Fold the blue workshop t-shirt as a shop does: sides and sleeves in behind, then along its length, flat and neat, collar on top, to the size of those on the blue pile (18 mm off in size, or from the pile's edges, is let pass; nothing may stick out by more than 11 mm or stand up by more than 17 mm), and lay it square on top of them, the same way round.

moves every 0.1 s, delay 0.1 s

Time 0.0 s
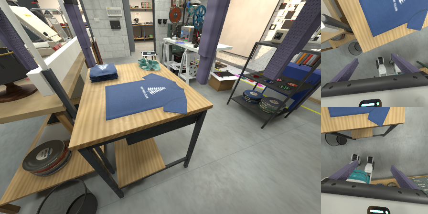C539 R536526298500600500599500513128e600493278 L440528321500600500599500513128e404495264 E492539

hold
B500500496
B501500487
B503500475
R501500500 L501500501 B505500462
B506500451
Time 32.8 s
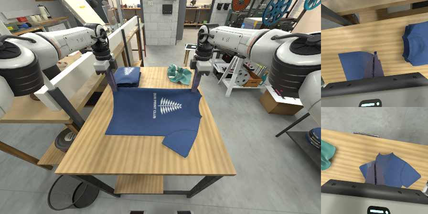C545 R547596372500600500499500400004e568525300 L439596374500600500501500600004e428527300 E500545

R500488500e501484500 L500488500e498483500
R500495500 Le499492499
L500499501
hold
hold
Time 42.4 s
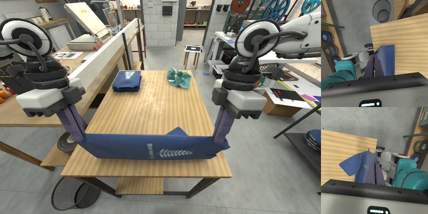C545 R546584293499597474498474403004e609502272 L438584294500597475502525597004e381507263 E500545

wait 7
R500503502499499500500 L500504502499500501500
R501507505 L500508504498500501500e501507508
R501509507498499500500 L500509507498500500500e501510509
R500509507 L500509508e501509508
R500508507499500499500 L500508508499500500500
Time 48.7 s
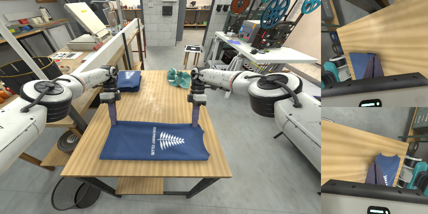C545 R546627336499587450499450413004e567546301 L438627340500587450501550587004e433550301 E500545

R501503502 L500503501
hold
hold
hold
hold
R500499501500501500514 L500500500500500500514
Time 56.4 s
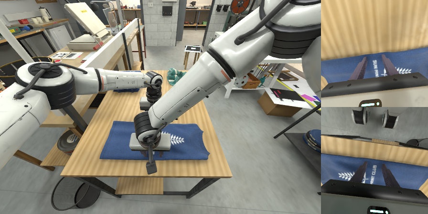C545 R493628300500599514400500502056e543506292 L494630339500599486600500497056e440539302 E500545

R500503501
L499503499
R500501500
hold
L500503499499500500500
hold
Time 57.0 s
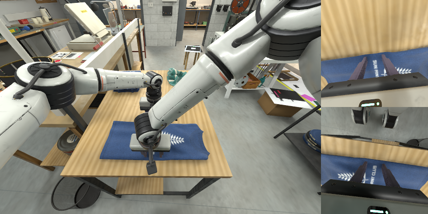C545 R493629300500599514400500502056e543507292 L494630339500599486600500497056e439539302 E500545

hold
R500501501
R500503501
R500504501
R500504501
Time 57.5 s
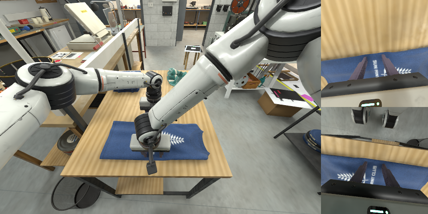C545 R493630300500599514400500502056e543507292 L494630339500599486600500497056e440539302 E500545

hold
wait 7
R500503501500500500493 L500503499499500500493
hold
R500502501500500500493 L500504499500500500493
hold
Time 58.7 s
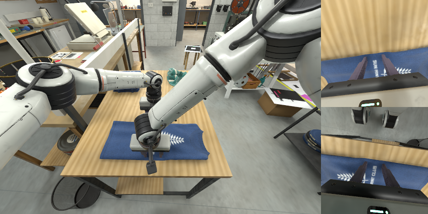C545 R493630301501599514400500502049e543508292 L494630339500599486600499497049e440539302 E500545

L499503499
R500503500
R500503500500500500492 L499503500499500500492
hold
hold
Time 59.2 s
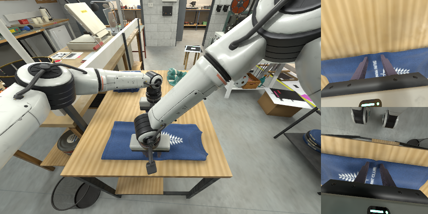C545 R493630301501599514400500502041e543508292 L494630339500599486600499497041e439539302 E500545

L499504499
hold
hold
R501503500500500500493 L499503499500500500493
hold
hold
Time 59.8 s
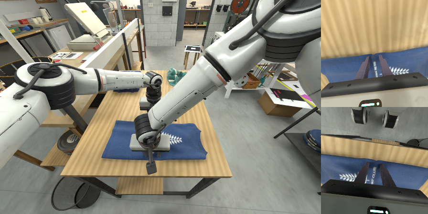C545 R493630301500599514400500502041e543508292 L494630339500599487600499497034e439539302 E500545

L500503500499500501500
L500504500
hold
R500503501500500500493 L499504499500500500493
hold
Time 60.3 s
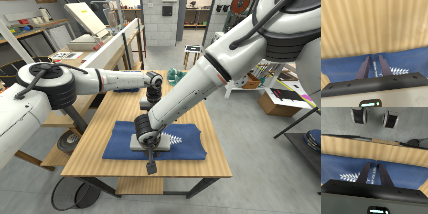C545 R493630301500599514400500502028e543508292 L494630339500599486600500497034e440539302 E500545

L499503500
L500503500499500500504
hold
L499504499
R501503500500501500493 L499504499500500500493
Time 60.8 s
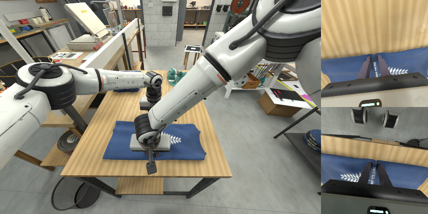C545 R493630301501599514400500502028e543508292 L494630339500599486600500497027e439539302 E500545

hold
hold
hold
L500503500
hold
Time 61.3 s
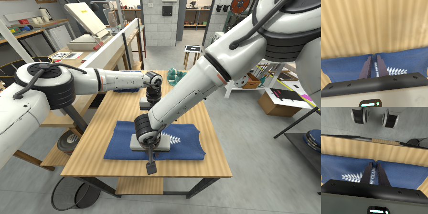C545 R493630301501599514400500503021e543507292 L494630339500599486600499497021e439539302 E500545

R500503500500500500492 L500504499499500500493
hold
L499503499
hold
R500502500499500500495 L499504500500500500494
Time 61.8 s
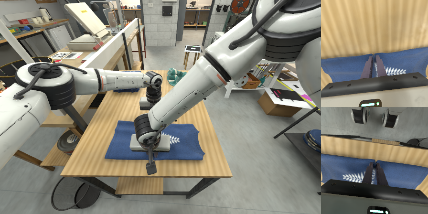C545 R493630301501599514400500503014e542507292 L494630339500599486600499497014e439539302 E500545

hold
R501503501500500500500
L499503500
hold
hold
R501503500
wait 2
L500504500
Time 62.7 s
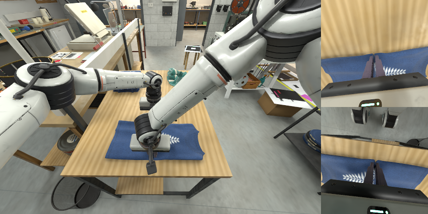C545 R493630301500599514400500503009e543507292 L494630339500599486600499497008e439539302 E500545

hold
hold
hold
L499503500
hold
hold
hold
hold
hold
L500504500
hold
hold
hold
L499503500
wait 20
L500504500
hold
L499503500
hold
hold
hold
hold
hold
hold
hold
hold
hold
hold
hold
hold
hold
hold
hold
L500504500
hold
hold
R500502500 L499503500
R500499500 L499500500
R501495500e508501503 L500496500
R501491500e512501504 L500491500
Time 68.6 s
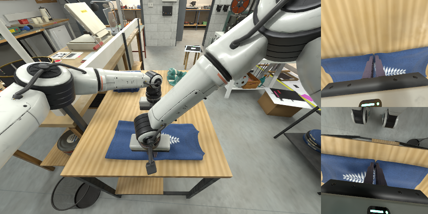C545 R493629300501599514400500503008e544508293 L494629338500599486600499497008e439539302 E500545

R500488500500500500495e511499502 L500488500
R500487500 L500487500
R500487500 L500486500
R500486500 L500485500
R500485500 L500485500
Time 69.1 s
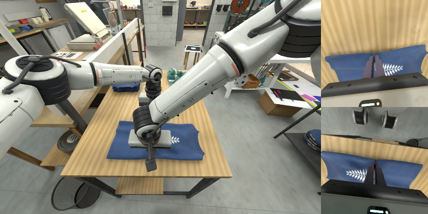C545 R493622300500599514400500502006e549505292 L494622339500599486600499497008e438535302 E500545

R500484501 L500484500
R500483500 L500484500499500501500
R500483500 L500483500
R500482500 L501482500
R500482500 L500481500
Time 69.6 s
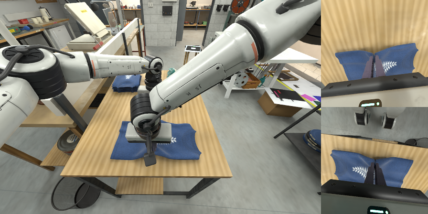C545 R493612300501599514400500503006e553500290 L494612339499599485600500497008e438530301 E500545

R500482500 L500481500
R500481500 L500481500
R500480500 L500481500
R500480500 L500480500
R499480500 L500480500
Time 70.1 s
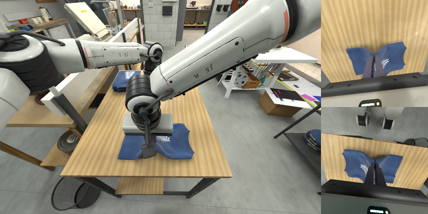C545 R493601300500599514400500502006e557496288 L494602339500599485600500497008e437525301 E500545

R500481500 L500480500
R500481500 L500481500
R500481500 L500480500e502487497
R500480500 L500480500
R500480501 L500481500
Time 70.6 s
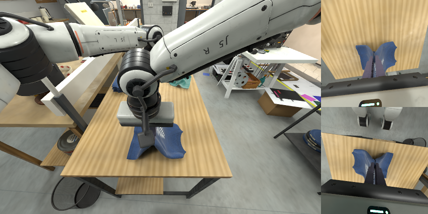C545 R493590300501599514400500503006e560492285 L494591339500599485600500497008e438519299 E500545

R500481500 L501482500
R500482500 L501481500
R500482500 L500481500
R500483500 L500483500
R500483500 L500483500
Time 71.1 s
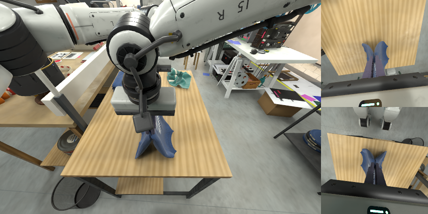C545 R493580300500599514400500502006e563489282 L494580339500599485600500497008e439515298 E500545

R500484500 L500484500
R500484500 L500485500
R500485500 L500485500
R500486500 L500486500
R500488500 L500487500
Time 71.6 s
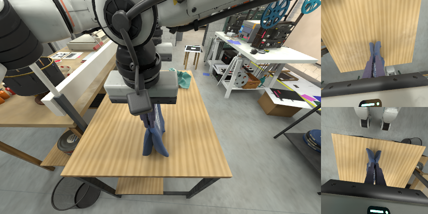C545 R493571300501599514400500502006e565487280 L494572339500599485600500497008e440512297 E500545

R500488500 L500488500
R500489500 L501490500
R500491500 L500491500500500501500
hold
R500499500 L500499500
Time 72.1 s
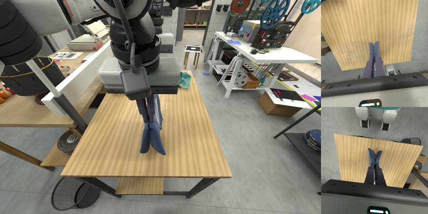C545 R493566300501599514400500503006e565485279 L494567339499599485600501497008e442510296 E500545

L500500500
hold
hold
hold
hold
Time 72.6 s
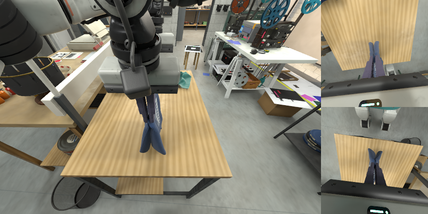C545 R493566300501599514400500503006e565485279 L494566339499599485600501497008e442510296 E500545

hold
hold
hold
hold
hold
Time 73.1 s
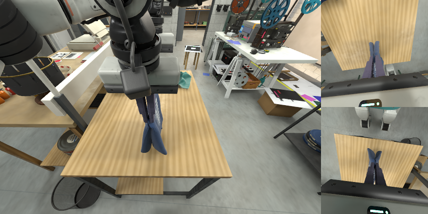C545 R493566300501599514400500503006e565485279 L494567339499599485600501497008e442510296 E500545

hold
hold
R502499501500499500500 L499499501501498499500
R504498502500497500500 L498497502501496499500
R504497502500495500500 L497496502501495499500
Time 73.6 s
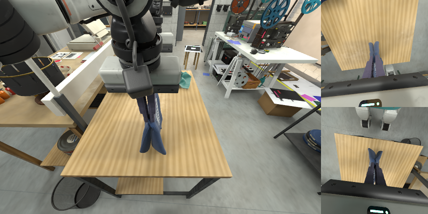C545 R494566301500599514400500500006e567486279 L494566339500599486600500500008e441509296 E500545

R505497502500494500500 L497497501500495499500
R506497502500494500500 L497497501500494499500
R506497502500493500500 L497496502500493500500
R506497503500492499500 L496496502500492500500
R507496504500492499500 L496496502500492500500
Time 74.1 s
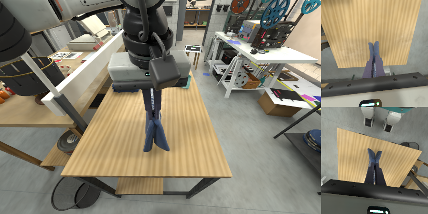C545 R497564302499599514401501487006e571487280 L492564340503599487599499513008e438508295 E500545

R507495504500492499500e509500498 L496496502500491499500
R508495504500491500500 L496495502500491499500
R508495504500490500500 L495495502500491500500
R509496505500490499500 L495495502500490500500
R509496506501490499500 L495496501500489499500e493494497
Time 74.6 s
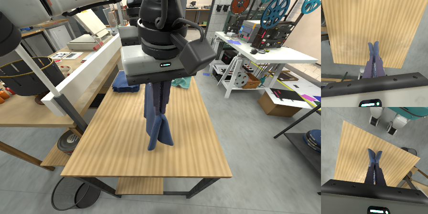C545 R501562305497599513405501470006e576488280 L489561341506599488595498530008e435507295 E500545

R508495506501489499500 L495495500500489499500
R508495506500489499500 L496494500500489499500
R509495506500489499500 L496495500500489500500
R509495507500488500500 L496496500500489500500
R509495507500488500500 L496495499500489499500
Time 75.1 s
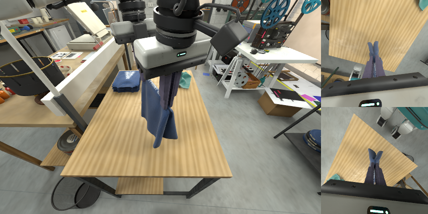C545 R506559308495599513413502450006e582491280 L487559341509599490587497550008e431504293 E500545

R509495508501488499500 L495495499500488499500
R508495508501488499500 L495495499500488499500
R509495508501488499500 L496495498501488499500
R509496508500488499500 L497496497501488500500
R508496508500488500500 L496495497500488500500
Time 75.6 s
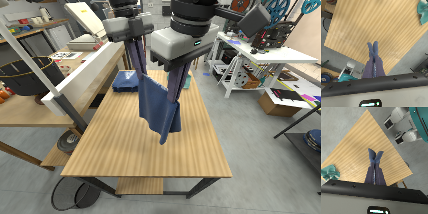C545 R511556313493599513427504432006e587494281 L485556340513599494573495568008e426502290 E500545

R508496509501488500500 L497496497500488499500
R507496509501488499500 L497496497500488499500
R507496509501488499500 L497496496500488500500
R507497508501488499500 L497497496500488500500
R507497508501488500500 L498497496501489499500e492492492
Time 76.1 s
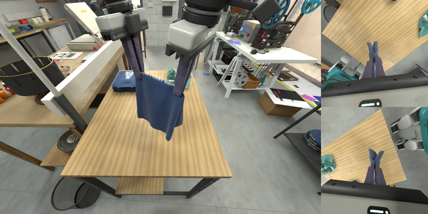C545 R515554317491599512445506417006e591498282 L483554338515599497555494583008e421499288 E500545

R506497509500489500500e504502500 L499497495501489499500
R505497508500489499500 L499497495500489500500
R505498508501489499500 L499497495500489500500
R505499508501489500500 L499498495500489499500
R505498508501489500500 L499498494500490499500
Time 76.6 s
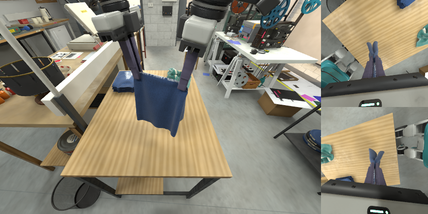C545 R518553322489599511464507407006e593500283 L482553336516599501536493593008e417496284 E500545

R504498507501490500500 L500498494501490500500
R503498507501490500500 L500499495501490500500
R503499507501490500500 L500499495500491500500
R503499506500491500500 L500499495500491500500
R503499506500492499500 L501499495500492500500
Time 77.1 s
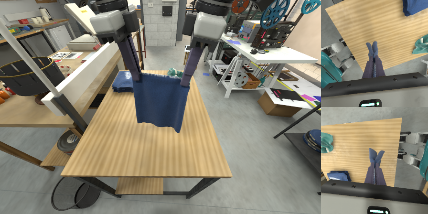C545 R520552326487599510482508402006e593502284 L482552333515599505518492598008e415493281 E500545

R502499505501492499500 L501499495500493500500
R501500505501492500500 L500499495500493500500
R502500505500493500500 L501500496501493500500
R502500504500494500500 L501500497501494500500
R501500503501495500500 L501499497500495500500
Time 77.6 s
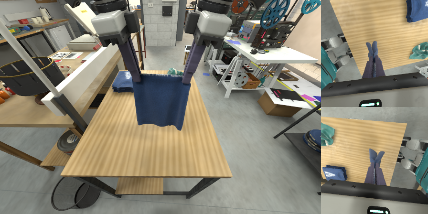C545 R521552328486599509496508400006e593504285 L483552330514599508505491599008e414491279 E500545

R501500503501496500500 L500500497500495499500
L500500498
R500500501500499500500 L500500499
hold
hold
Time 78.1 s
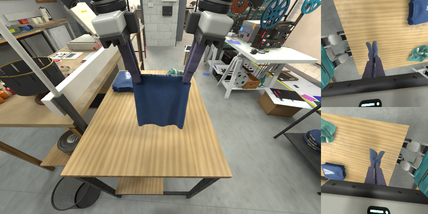C545 R522552329486599509499509400006e593505285 L483552329515599509500491600008e413491278 E500545

hold
hold
hold
hold
L500500500500500500497
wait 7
L500500500500499500497
B500500499
B499500495
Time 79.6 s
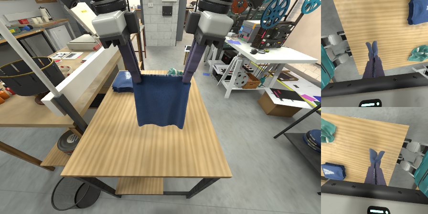C545 R522552329486599509499509400006e593505285 L483552329515599509500491600006e413491278 E500545

B499500488
B498500482
B497500476
R501499499 L501499500 B497500469
R501499499 L501499500500500500500 B496500463
